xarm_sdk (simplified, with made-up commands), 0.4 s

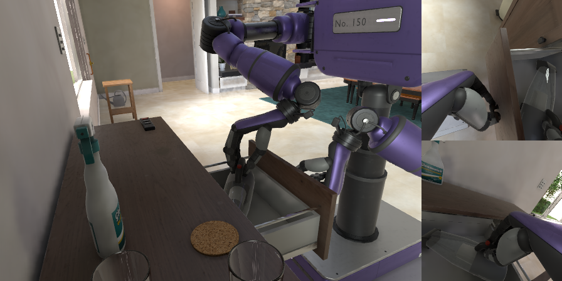R 619 -23 745, 32 5 -95, 77 -60 23, 7, tips 27 65 218, 37 102 220, 8 96 220, -21 97 213, -48 104 191. L 461 52 661, 59 -65 -48, 1 -59 81, 10, tips 26 -56 217, 27 -105 219, 12 -79 109, -18 -75 98, -39 -73 89. Camera 1015 728 1192, -33 -87 -37, -93 37 -5
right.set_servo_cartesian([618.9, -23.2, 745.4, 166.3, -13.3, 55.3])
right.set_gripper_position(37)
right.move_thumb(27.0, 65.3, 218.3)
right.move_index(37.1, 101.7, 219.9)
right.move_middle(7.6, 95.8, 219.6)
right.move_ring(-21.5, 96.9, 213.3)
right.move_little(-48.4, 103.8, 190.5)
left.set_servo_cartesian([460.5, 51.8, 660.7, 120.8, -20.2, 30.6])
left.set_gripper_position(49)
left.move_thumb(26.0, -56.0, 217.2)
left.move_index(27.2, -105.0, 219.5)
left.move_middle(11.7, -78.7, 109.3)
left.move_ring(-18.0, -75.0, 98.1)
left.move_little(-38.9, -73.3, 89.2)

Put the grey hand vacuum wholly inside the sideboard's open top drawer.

right.set_servo_cartesian([616.7, -25.5, 715.3, 166.2, -16.0, 54.5])
right.set_gripper_position(0)
right.move_thumb(28.1, 100.3, 205.2)
right.move_index(35.8, 80.1, 211.2)
right.move_middle(7.6, 86.7, 216.6)
right.move_ring(-21.2, 94.8, 211.8)
right.move_little(-47.4, 102.7, 190.5)
left.set_servo_cartesian([460.4, 50.8, 661.2, 120.5, -20.2, 30.9])
left.set_gripper_position(0)
left.move_thumb(30.3, -87.9, 206.6)
left.move_index(32.7, -72.8, 207.4)
left.move_middle(11.6, -78.7, 109.2)
left.move_ring(-18.4, -75.1, 97.5)
left.move_little(-38.1, -73.2, 89.2)
